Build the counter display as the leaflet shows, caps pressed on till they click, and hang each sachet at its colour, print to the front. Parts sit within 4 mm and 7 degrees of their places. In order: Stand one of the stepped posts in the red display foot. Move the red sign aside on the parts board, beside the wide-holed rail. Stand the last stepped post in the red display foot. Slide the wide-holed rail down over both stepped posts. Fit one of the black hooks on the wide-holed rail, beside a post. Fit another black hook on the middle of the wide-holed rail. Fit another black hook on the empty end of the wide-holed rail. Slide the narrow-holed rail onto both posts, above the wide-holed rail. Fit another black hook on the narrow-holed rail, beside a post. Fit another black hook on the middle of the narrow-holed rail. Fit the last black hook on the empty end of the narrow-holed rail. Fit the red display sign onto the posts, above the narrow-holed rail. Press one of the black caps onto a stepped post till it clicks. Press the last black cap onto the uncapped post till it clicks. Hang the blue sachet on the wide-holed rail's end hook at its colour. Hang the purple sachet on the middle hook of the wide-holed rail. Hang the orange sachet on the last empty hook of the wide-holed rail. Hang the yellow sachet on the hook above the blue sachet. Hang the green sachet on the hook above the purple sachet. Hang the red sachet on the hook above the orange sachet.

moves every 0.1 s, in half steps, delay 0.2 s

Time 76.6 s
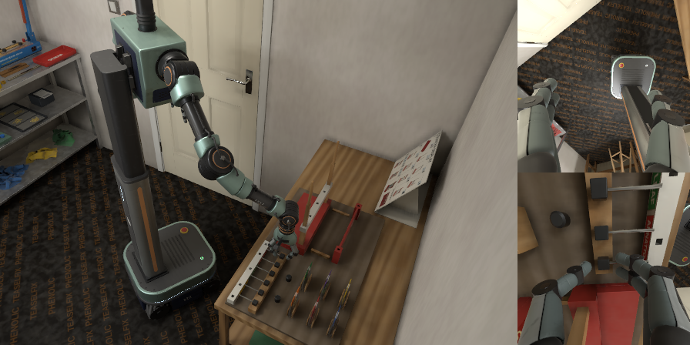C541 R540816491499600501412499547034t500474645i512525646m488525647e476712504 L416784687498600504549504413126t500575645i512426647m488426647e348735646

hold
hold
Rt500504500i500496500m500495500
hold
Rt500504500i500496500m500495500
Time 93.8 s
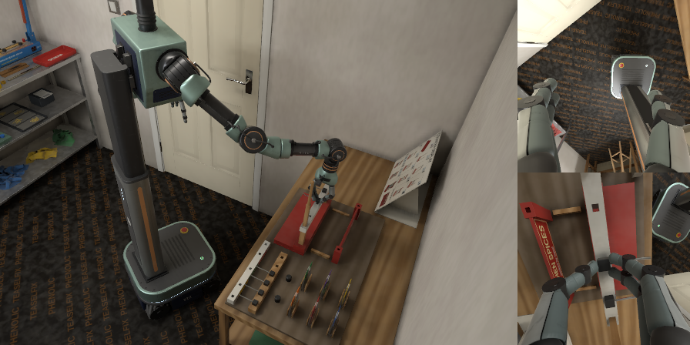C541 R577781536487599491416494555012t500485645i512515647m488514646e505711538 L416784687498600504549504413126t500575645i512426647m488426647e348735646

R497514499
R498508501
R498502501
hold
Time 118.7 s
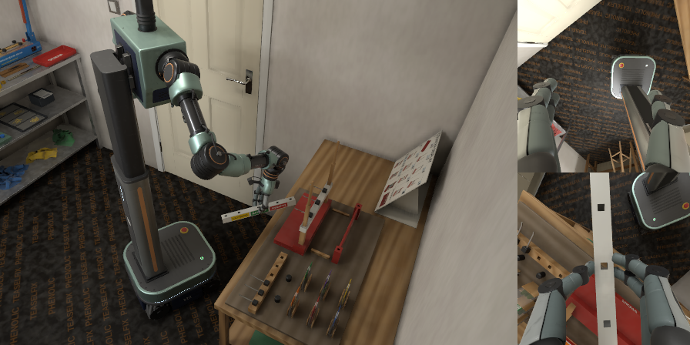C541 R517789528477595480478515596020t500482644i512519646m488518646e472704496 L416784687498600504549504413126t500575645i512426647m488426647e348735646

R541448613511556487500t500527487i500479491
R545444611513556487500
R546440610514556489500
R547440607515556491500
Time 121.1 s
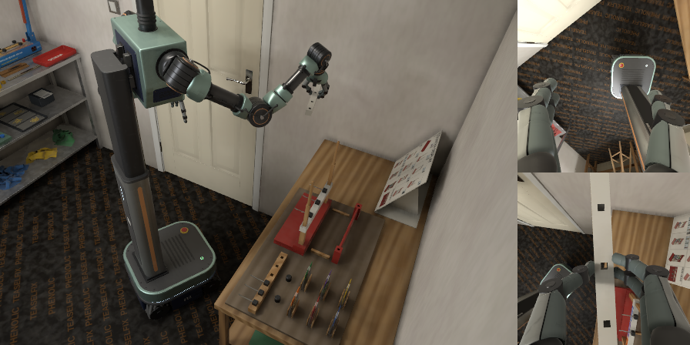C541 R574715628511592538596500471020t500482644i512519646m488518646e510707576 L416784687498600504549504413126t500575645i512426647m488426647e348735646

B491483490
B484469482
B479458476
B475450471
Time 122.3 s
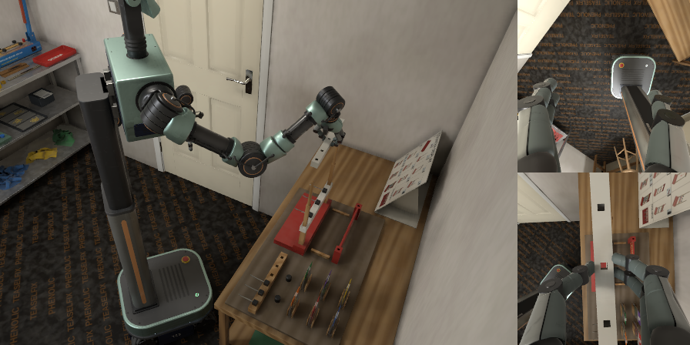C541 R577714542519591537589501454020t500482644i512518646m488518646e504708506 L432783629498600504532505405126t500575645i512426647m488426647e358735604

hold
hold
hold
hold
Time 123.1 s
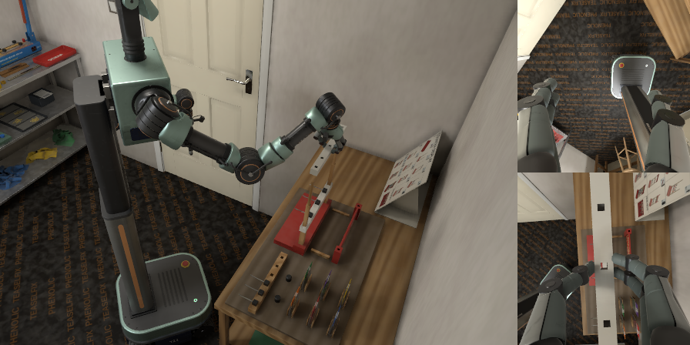C541 R576714534519591536588500452020t500482644i512518646m488518646e502708496 L434784625498600504530504405126t500575645i512426647m488426647e359735598

R499498505
hold
R496502500
R494512501499500498500
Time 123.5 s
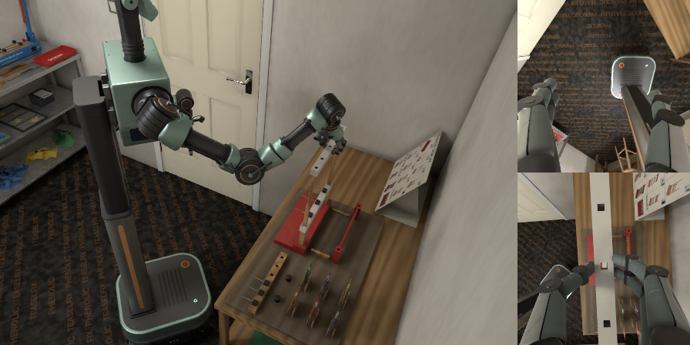C541 R576715534519591536588500452020t500482644i512518646m488518646e502708496 L434784625498600504530504405126t500575645i512426647m488426647e359735598

R493522504
R493522504499500498500
R495516503
R498508501
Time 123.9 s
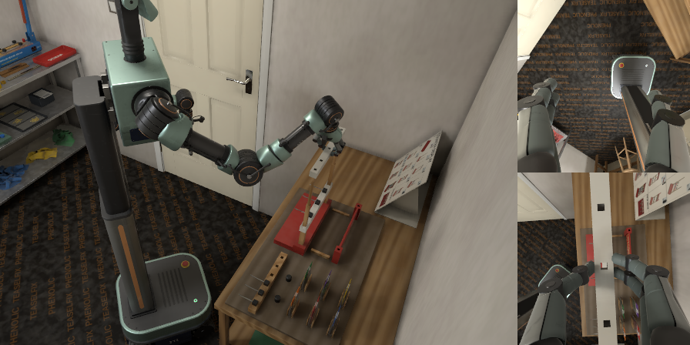C541 R576718535520591535588499452020t500482644i512518646m488518646e501709496 L434784624498600504530504405126t500575645i512426647m488426647e359735598

hold
R497500499
hold
hold
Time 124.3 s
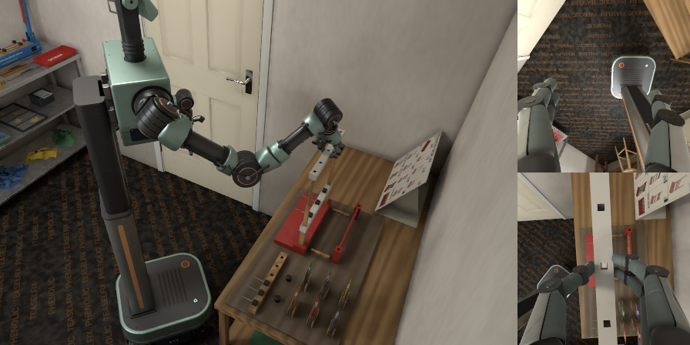C541 R576720535520591535588499452020t500482644i512518646m488518646e500711496 L434784624498600504530504405126t500575645i512426647m488426647e359735598

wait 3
R496496498
R495496496
hold
hold
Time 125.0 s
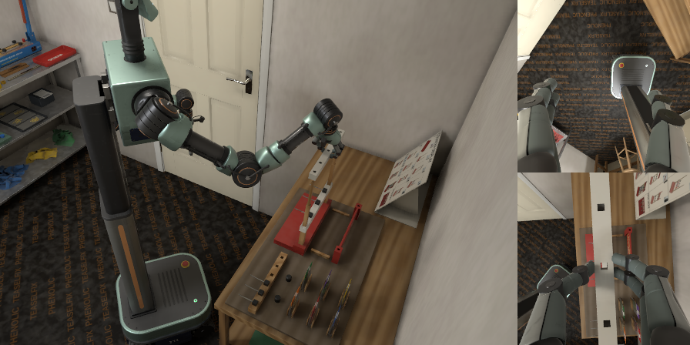C541 R575720535520591535588499452020t500482644i512518646m488518646e500711496 L434784624498600504530504405126t500575645i512426647m488426647e359735598

hold
R498512501499500498500
R498526501498498497500
R497524502498498497500
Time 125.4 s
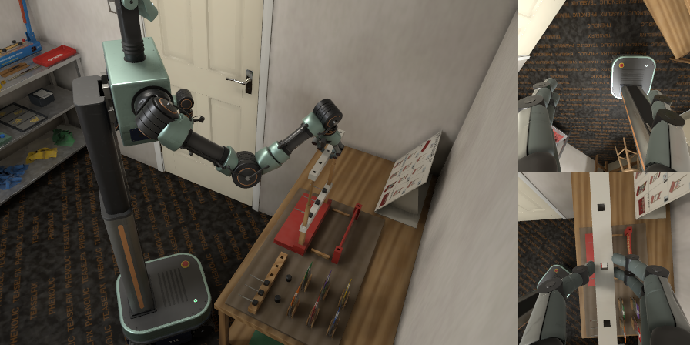C541 R575720535520591535588499452020t500482644i512518646m488518646e500711496 L434784624498600504530504405126t500575645i512426647m488426647e359735598

R496514500
R497514499
R497516499
Rt500526488i500478490
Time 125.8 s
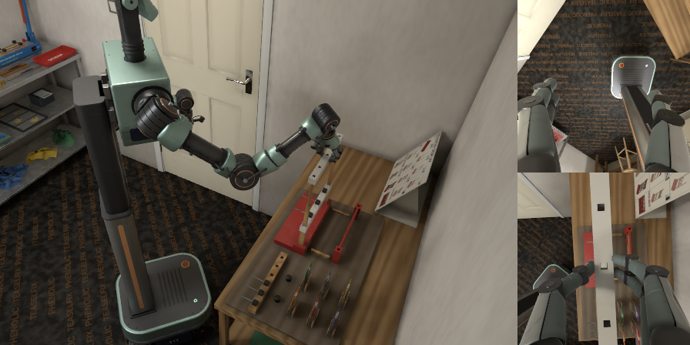C541 R575725535521592534588497453020t500482644i512518646m488518646e498714496 L434784624498600504530504405126t500575645i512426647m488426647e359735598

R497502499
hold
hold
R496514500
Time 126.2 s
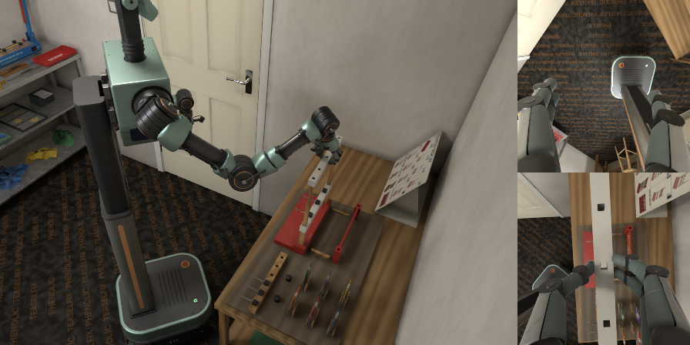C541 R576727535522591534588497453020t500482645i512518646m488518646e497715496 L434784624498600504530504405126t500575645i512426647m488426647e359735598

R497534499
R497554499
R497562499
R497570499
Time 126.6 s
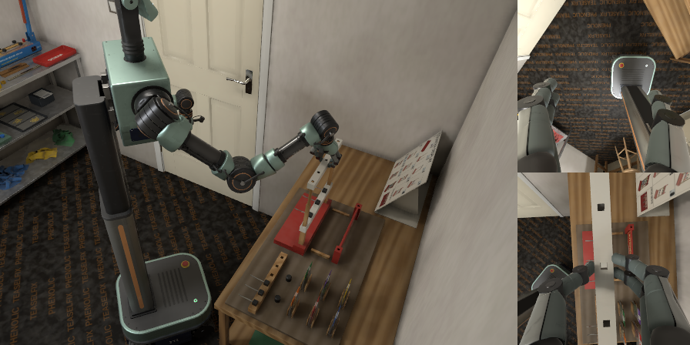C541 R576732535521592534588497453020t500482645i512518646m488518646e496716495 L434784624498600504530504405126t500575645i512426647m488426647e359735598

R497568499
R497560499
R496550498
R497532499
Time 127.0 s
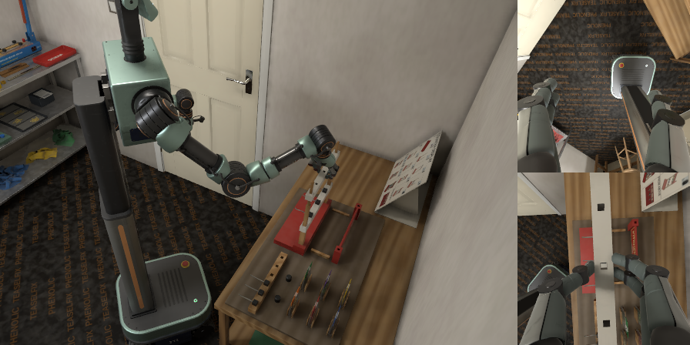C541 R575747535521592534588497453020t500482645i512518646m488518646e492721494 L434784624498600504530504405126t500575645i512426647m488426647e359735598

R497518499
R497506499
hold
hold
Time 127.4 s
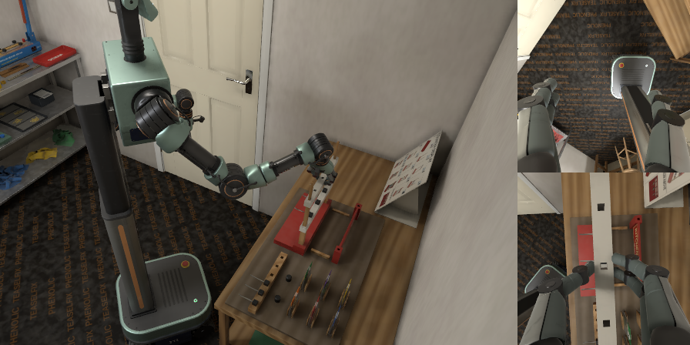C541 R575754535521592534588497453020t500482645i512518646m488518646e489723494 L434784624498600504530504405126t500575645i512426647m488426647e359735598

R497498499t500520492i500483493m500482493
Rt500507498i500494498m500494498
Rt500499500i500501500m500501500
Rt500498500i500502500m500502500
Rt500497500i500503500m500503500
Rt500496500i500504500m500504500
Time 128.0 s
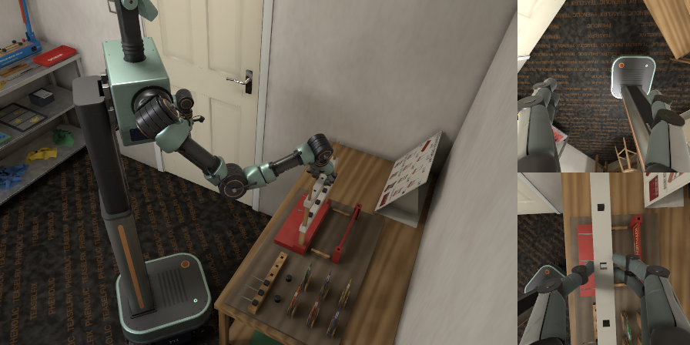C541 R575754535522591534588497453023t500480645i512520646m488520647e489723494 L434784624498600504530504405126t500575645i512426647m488426647e359735598

Rt500495500i500505500m500505500
R498498501
Rm500503500
R497494499i500500501m500501500
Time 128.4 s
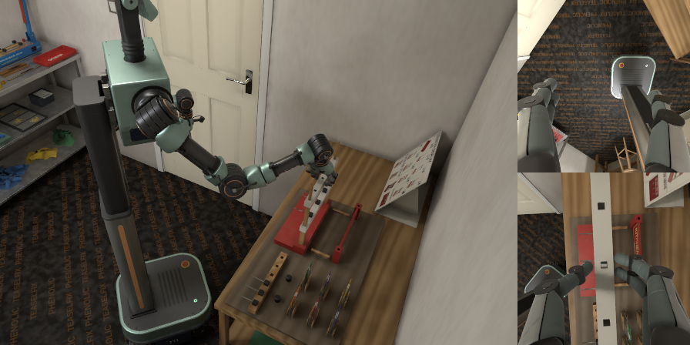C541 R575754535521592534588497453032t500475645i512524646m488524647e489723494 L434784624498600504530504405126t500575645i512426647m488426647e359735598

R497474499
R497452499
R492442498500492496500
R481448495500480488500
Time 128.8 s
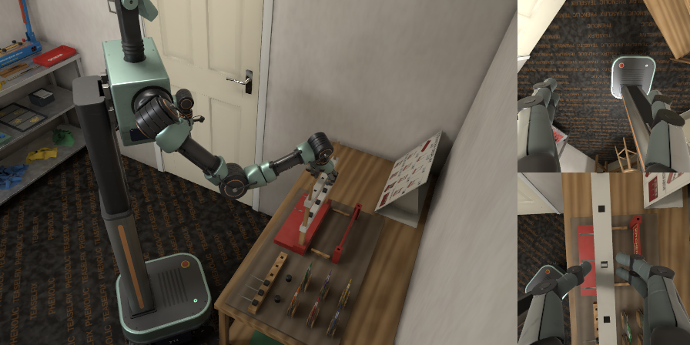C541 R575751535522591534588497453035t500474645i512525647m488526647e490723494 L434784624498600504530504405126t500575645i512426647m488426647e359735598

R468466489498464482500
R460482485498452478500
R457494479496448474500
R457502479494446475500
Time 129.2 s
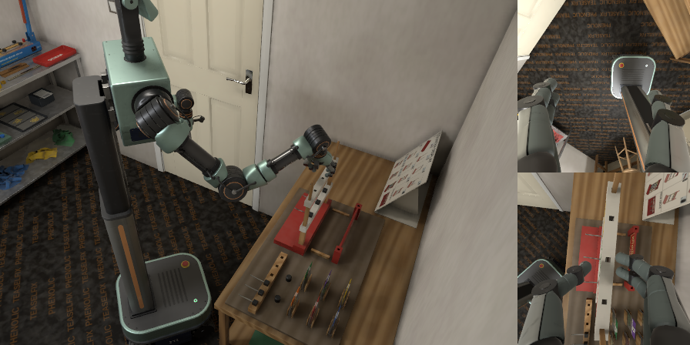C541 R571742534524590537594488469034t500474645i512525647m488526647e489723491 L434784625498600504530504405126t500575645i512426647m488426647e359735598

R458506477492446475500
R459510476492446475500
R459514471492446475500
R458518470489446474500
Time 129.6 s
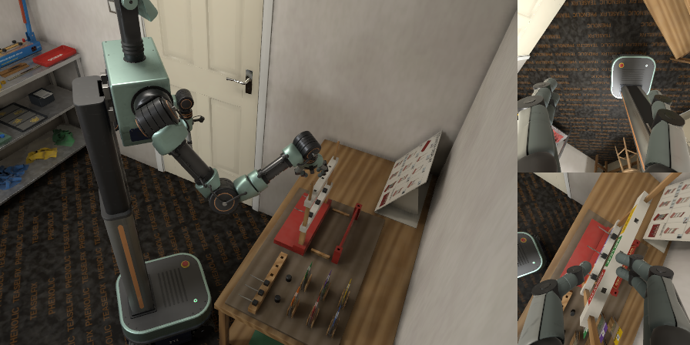C541 R563743529525587542595470507034t500474645i512525647m488526647e483727481 L434784624498600504530504405126t500575645i512426647m488426647e359735598

R461520467487448475500
R459524464487446475500
R463524462488446477500
R462528460486446478500
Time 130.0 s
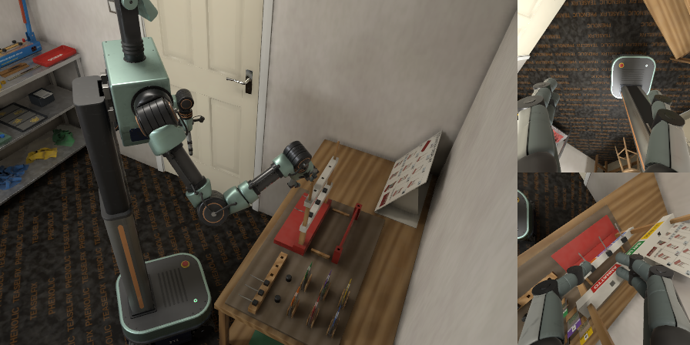C541 R555747523524586544578456544034t500474645i512525647m488526647e475729469 L434784624498600504530504405126t500575645i512426647m488426647e359735598

R461532456485444479500
R462534453485446479500
R463536450485446479500
R461540449483446480500
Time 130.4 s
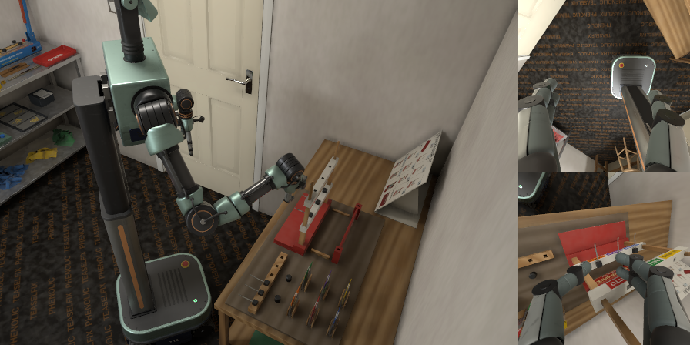C541 R547754514520587544547452574034t500474645i512525647m488526647e468726455 L434784624498600504530504405126t500575645i512426647m488426647e359735598

R463542443483444480500
R464542442484444482500
R465544439484444482500
R465546439485446483500
